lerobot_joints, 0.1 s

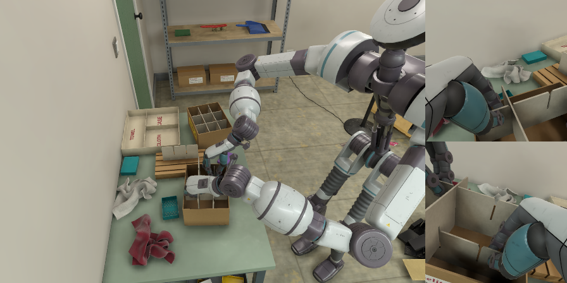R joints 53 64 -57 128 17 -75 102, 616 -273 99, 22 21 -95, 84 -54 8, 0, tips 22 48 152, 31 65 154, 6 66 154. L joints 68 16 -53 91 49 -62 32, 740 -178 162, -13 -38 -91, -86 50 -9, 0, tips 22 -49 153, 29 -67 155, 7 -66 155. Torso joints 508. Base. Camera 1051 493 1084, -36 -65 -67, -87 50 -1
{"right_j1.pos": 52.5, "right_j2.pos": 63.9, "right_j3.pos": -57.3, "right_j4.pos": 127.6, "right_j5.pos": 17.3, "right_j6.pos": -74.8, "right_j7.pos": 102.1, "right_grip.pos": 0, "right_thumb_x.pos": 22.3, "right_thumb_y.pos": 48.1, "right_thumb_z.pos": 152.4, "right_index_x.pos": 30.6, "right_index_y.pos": 65.3, "right_index_z.pos": 154.2, "right_middle_x.pos": 5.6, "right_middle_y.pos": 65.9, "right_middle_z.pos": 154.2, "left_j1.pos": 67.7, "left_j2.pos": 15.7, "left_j3.pos": -52.8, "left_j4.pos": 91.4, "left_j5.pos": 48.8, "left_j6.pos": -61.9, "left_j7.pos": 32.0, "left_grip.pos": 0, "left_thumb_x.pos": 21.7, "left_thumb_y.pos": -49.3, "left_thumb_z.pos": 153.0, "left_index_x.pos": 29.2, "left_index_y.pos": -67.1, "left_index_z.pos": 154.5, "left_middle_x.pos": 6.5, "left_middle_y.pos": -66.4, "left_middle_z.pos": 154.6, "t1.pos": 508.4, "forward.pos": 0.0, "left.pos": 0.0, "turn_left.pos": 0.0}

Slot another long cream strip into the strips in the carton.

{"right_j1.pos": 52.5, "right_j2.pos": 63.8, "right_j3.pos": -57.3, "right_j4.pos": 127.5, "right_j5.pos": 17.3, "right_j6.pos": -74.8, "right_j7.pos": 102.1, "right_grip.pos": 0, "right_thumb_x.pos": 26.0, "right_thumb_y.pos": 70.1, "right_thumb_z.pos": 143.4, "right_index_x.pos": 29.3, "right_index_y.pos": 51.0, "right_index_z.pos": 148.1, "right_middle_x.pos": 6.0, "right_middle_y.pos": 58.0, "right_middle_z.pos": 150.2, "left_j1.pos": 67.6, "left_j2.pos": 15.6, "left_j3.pos": -52.8, "left_j4.pos": 91.2, "left_j5.pos": 48.8, "left_j6.pos": -61.6, "left_j7.pos": 31.9, "left_grip.pos": 0, "left_thumb_x.pos": 23.7, "left_thumb_y.pos": -72.0, "left_thumb_z.pos": 143.9, "left_index_x.pos": 28.9, "left_index_y.pos": -52.2, "left_index_z.pos": 148.5, "left_middle_x.pos": 6.8, "left_middle_y.pos": -57.8, "left_middle_z.pos": 150.5, "t1.pos": 508.3, "forward.pos": 0.0, "left.pos": 0.0, "turn_left.pos": 0.0}
